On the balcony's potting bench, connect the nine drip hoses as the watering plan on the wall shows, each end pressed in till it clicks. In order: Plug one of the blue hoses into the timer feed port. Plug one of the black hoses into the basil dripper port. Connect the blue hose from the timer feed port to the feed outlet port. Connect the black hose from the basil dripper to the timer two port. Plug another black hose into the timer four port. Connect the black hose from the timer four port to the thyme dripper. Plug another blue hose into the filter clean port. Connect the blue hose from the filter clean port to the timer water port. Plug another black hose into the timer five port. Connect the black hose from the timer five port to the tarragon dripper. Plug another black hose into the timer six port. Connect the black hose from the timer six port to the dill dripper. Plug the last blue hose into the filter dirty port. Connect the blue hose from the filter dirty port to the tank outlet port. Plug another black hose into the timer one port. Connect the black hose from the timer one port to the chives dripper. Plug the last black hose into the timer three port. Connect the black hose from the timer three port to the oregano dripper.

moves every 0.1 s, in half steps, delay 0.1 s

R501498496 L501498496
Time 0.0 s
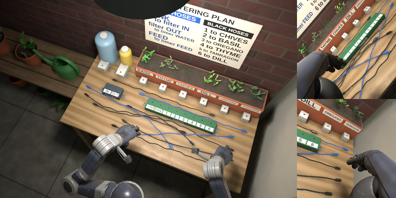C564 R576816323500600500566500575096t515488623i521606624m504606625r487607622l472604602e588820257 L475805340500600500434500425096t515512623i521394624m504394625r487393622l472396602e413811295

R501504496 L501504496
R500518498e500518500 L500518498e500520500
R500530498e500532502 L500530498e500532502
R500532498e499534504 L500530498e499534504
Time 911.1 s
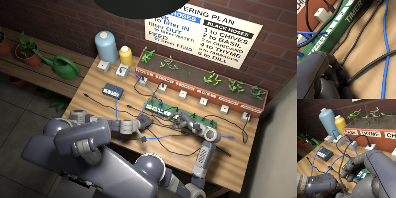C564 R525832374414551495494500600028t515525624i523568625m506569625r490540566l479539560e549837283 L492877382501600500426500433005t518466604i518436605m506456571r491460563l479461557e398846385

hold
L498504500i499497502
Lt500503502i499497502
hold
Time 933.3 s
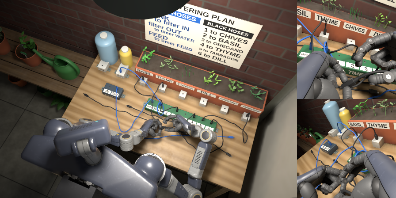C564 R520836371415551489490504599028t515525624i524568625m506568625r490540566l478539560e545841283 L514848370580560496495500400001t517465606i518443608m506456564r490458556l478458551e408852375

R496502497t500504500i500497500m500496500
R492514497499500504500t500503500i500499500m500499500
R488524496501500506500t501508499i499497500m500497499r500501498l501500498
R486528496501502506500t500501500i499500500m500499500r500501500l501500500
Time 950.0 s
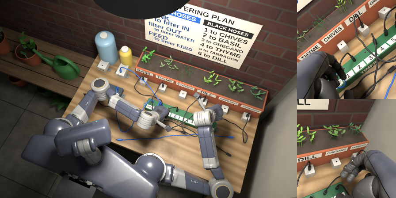C564 R571809378484595527591504541028t515525625i524568625m506568626r490540566l478539560e571791285 L516836377509599494449499414011t517471606i518435608m506456574r490460566l478461559e436798406

R493490456508466499500 L489532468508492511500
R494490457506468501500 L492532474507492509500
R495492465506472501500 L493526481503494507500
R496492475506478499500 L494518487502496502500
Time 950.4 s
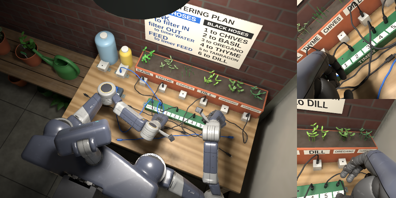C564 R570807368477593528578501562028t515525625i524568625m506568626r490540566l478539560e565800272 L514843370501600499454500411011t517471606i518435608m506456574r490460566l478461559e444799401

R494494485 L495510493502498500500
hold
hold
R498500500
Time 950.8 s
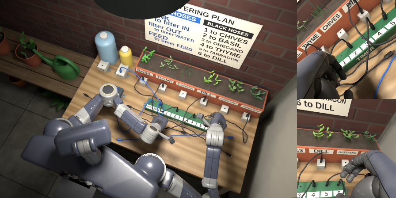C564 R569806366475593528574499567028t515525625i524568625m506568626r490540566l478539560e562804268 L514845369500600500456500410011t517471606i518435608m506456574r490460566l478461559e446801399

hold
R498498500500498500500
B498502504
R496498499500500500500 B490508516
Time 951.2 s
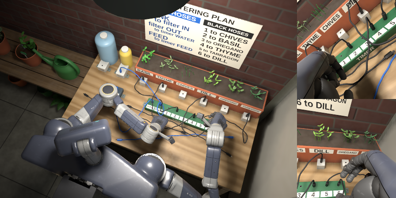C564 R570807366475593528573500568028t515525625i524568625m506568626r490540566l478539560e562804269 L514845369500600500456500410011t517471606i518435608m506456574r490460566l478461559e446801399

B480515532
B470522547
B463527558
B459529564
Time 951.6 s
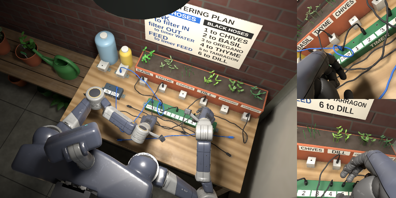C564 R551807374471593524565500576028t515525625i524568625m506568626r490540566l478539560e557804274 L496845371500600500466500406011t517471606i518435608m506456574r490460566l478461559e428801394

B458529565
B460528562
B466525555
B473520544
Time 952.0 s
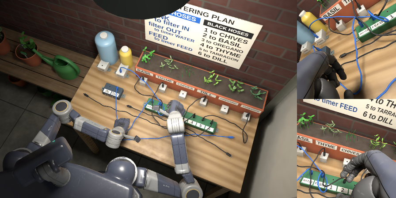C564 R516806380468593519549500587028t515525625i524568625m506568626r490540566l478539560e542804285 L463844367501600500485500401011t517471606i518435608m506456574r490460566l478461559e393801377

B482513529
B493505513
L504502501500500502500
L506502503
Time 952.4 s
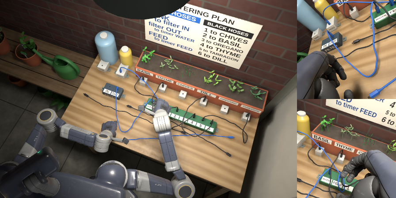C564 R504806382466593516543500590028t515525625i524568625m506568626r490540566l478539560e534804289 L451844364500600500492500400011t517471606i518435608m506456574r490460566l478461559e377801366

hold
hold
hold
hold
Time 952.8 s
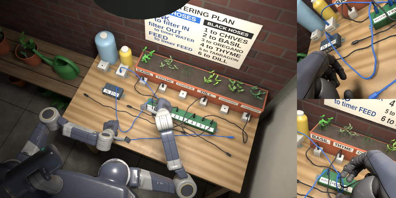C564 R504807382466593516543500590028t515525625i524568625m506568626r490540566l478539560e534804289 L452845364500600500492500400011t517471606i518435608m506456574r490460566l478461559e377801367

hold
hold
hold
L498528498
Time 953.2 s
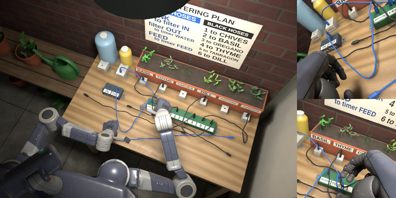C564 R504807382466593516543500590028t515525625i524568625m506568626r490540566l478539560e534804289 L452845364500600500492500400011t517471606i518435608m506456574r490460566l478461559e377801367

L496560497
L496578499e493536493
L498580502e493532493
L500572502e495530491
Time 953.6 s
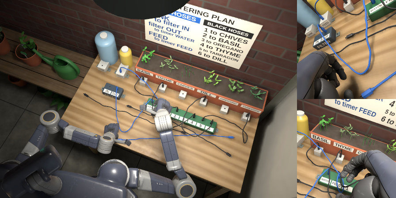C564 R504807382466593516543500590028t515525625i524568625m506568626r490540566l478539560e534804289 L452860365500600500492500400011t517471606i518435608m506456574r490460566l478461559e376808365

L500556500
L498532498
hold
hold
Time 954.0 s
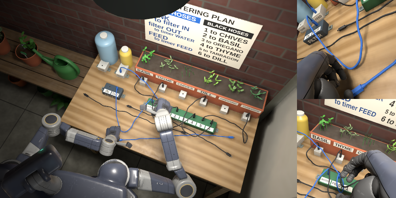C564 R504807382466593516543500590028t515525625i524568625m506568626r490540566l478539560e534804289 L452869365500600500492500400011t517471606i518435608m506456574r490460566l478461559e376812364

hold
L499502496500506500500
L499506494500512498500
L497508493500512498500
L497506493500512500500
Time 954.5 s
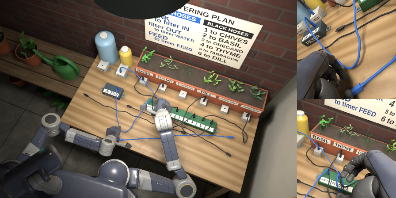C564 R504807382466593516543500590028t515525625i524568625m506568626r490540566l478539560e534804289 L452869365500600500488500401011t517471606i518435608m506456574r490460566l478461559e375812364

L497508493500512500500
L499510494500512500500
L499512494500510500500
L499516496500508500500
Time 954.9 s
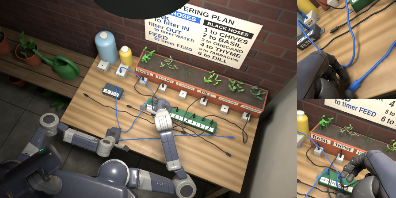C564 R504807382466593516543500590028t515525625i524568625m506568626r490540566l478539560e534804289 L452871364500600500479500402011t517471606i518435608m506456574r490460566l478461559e372813364

L496520497500506500500
L496520497e498502500
L498510498
L500502498
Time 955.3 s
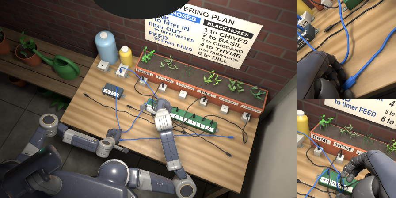C564 R504807382466593516543500590028t515525625i524568625m506568626r490540566l478539560e534804289 L452876363500600500474500403011t517471606i518435608m506456574r490460566l478461559e371814364

hold
hold
Lt500496500i500504500
Lt500495500
Li500505500
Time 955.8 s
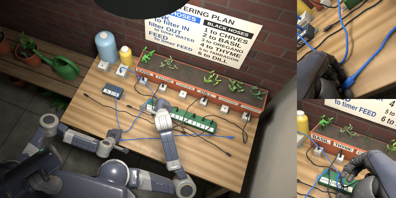C564 R504807382466593516543500590028t515525625i524568625m506568626r490540566l478539560e534804289 L452876363500600500474500403008t517469606i518437607m506456574r490460566l478461559e372814364

Li500504501
Li500504501
Lt500502499i500501499r500500499
Lt501499498i501502498m500500497r500500497l501500498
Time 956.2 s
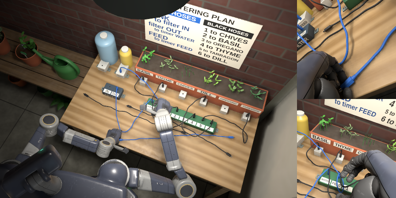C564 R504807382466593516543500590028t515525625i524568625m506568626r490540566l478539560e534804289 L452876363500600500475500403004t517467607i518440608m506456574r490460566l478461559e372814364

hold
Lt500496499i500503499m500500497r500500497l501500497
Lm500500497r500500497
Lm500500497r500500497l500500498
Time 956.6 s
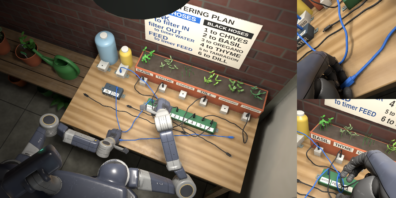C564 R504807382466593516543500590028t515525625i524568625m506568626r490540566l478539560e534804289 L452876363500600500474500403003t518467606i518441607m506456571r490460563l479461557e372814364

Li500503499m500500497r500500497l500500498
Lm500500497r500500497l500500498
L496496499500500498500t501496499i501504499m500500497r500499498l500499498
L496480501501498496500t501494498i501506498m500500497r500499498l500499498
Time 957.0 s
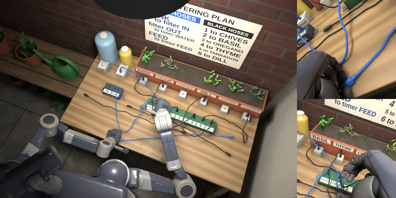C564 R504807382466593516543500590028t515525625i524568625m506568626r490540566l478539560e534804289 L452876363500600500474500403003t518466606i518441607m507456567r490460559l479460554e372814364

L493460505499496494500t501494497m500500497r500499498
L477444517496494485500t501493497i501506497m500499498r500499498l500499498
L459436528495490479500i501506497m500499498e429486515
L442440534495490479500r499499499l500499499e413486511
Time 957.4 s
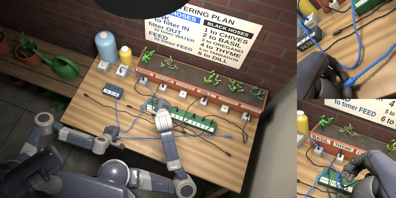C564 R504807382466593516543500590028t515525625i524568625m506568626r490540566l478539560e534804289 L448865367511599498480500402001t518465606i519443607m507455563r490459557l478459551e362811366

L432446534496492483500t500494497r499499499e406488504
L428450534498492486500i501506497e401488497
L428456532498494488500r500499499e404488489
L438464525498496490500e417488485
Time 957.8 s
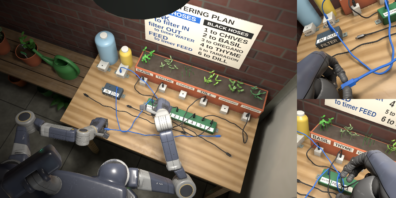C564 R504807382466593516543500590028t515525625i524568625m506568626r490540566l478539560e534804289 L435855374522598497485501401001t518465606i518442607m507455563r490458556l478458551e345809366

L453472517499496494500
L474486508
L492496501500500498500
hold
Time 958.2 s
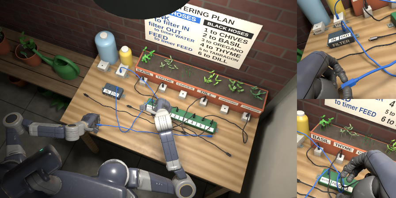C564 R504807382466593516543500590028t515525625i524568625m506568626r490540566l478539560e534804289 L426850377526597497487500401001t518465606i518442607m507455563r490457556l478458551e332808364

L498500498500500500500
hold
hold
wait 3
L472490510499498494500
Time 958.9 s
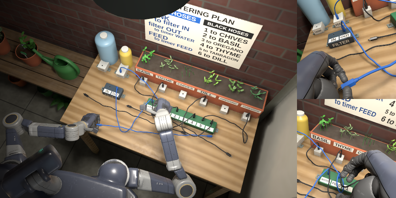C564 R504807382466593516543500590028t515525625i524568625m506568626r490540566l478539560e534804289 L426850377526596497487500401001t518465606i518442607m507455563r490457556l478458551e332808363

L444480520498498486500
L425476525497496479500e396508442
L417474528497496477500e390504427
L415472529498496475500e396504413
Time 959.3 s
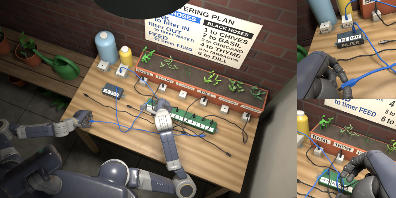C564 R504807382466593516543500590028t515525625i524568625m506568626r490540566l478539560e534804289 L415846382537593496489500401001t518465606i518442607m507455563r490457556l478458551e317809356

L419472530497496477500e411506409
L432478524499496482500e435500423
L449484518498498486500
L472490510499500492500
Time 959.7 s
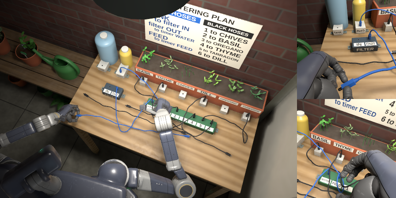C564 R504807382466593516543500590028t515525625i524568625m506568626r490540566l478539560e534804289 L399841387551586496492500400001t518465606i518442607m507455563r490457556l478458551e298810337

hold
hold
hold
hold
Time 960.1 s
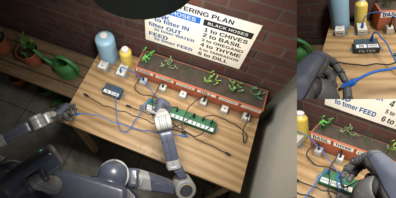C564 R504807382466593516543500590028t515525625i524568625m506568626r490540566l478539560e534804289 L397840389553585496492501400001t518465606i518442607m507455563r490457556l478458551e295809333

hold
L499500496
L499502496
hold
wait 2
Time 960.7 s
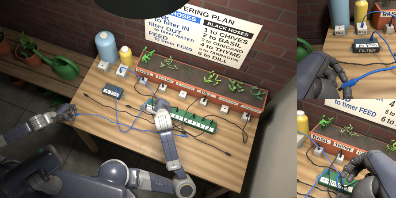C564 R504807382466593516543500590028t515525625i524568625m506568626r490540566l478539560e534804289 L397840388553585496492500400001t518465606i518442607m507455563r490457556l478458551e295810333

R465502503501500504500 L481486507498504498500
R432506510504498511500 L463470515499508494500
R409508514506498515500e499512534 L455464519499508492500
R397508515505498517500e500510538 L453464519497510491500
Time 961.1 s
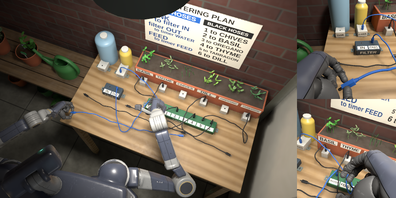C564 R491808384460590518542501591028t515525625i524568625m506568626r490540566l478539560e534806294 L391835391556583493488500401001t518465606i518442607m507455563r490457556l478458551e291806328

R394510516507498517500e494514550 L453462519497510491500
R396512517507496517500e492516555 L455464519497510491500
R396510517507496519500e489514559 L456468522497512491500
R396510517505498519500 L458472524498514490500
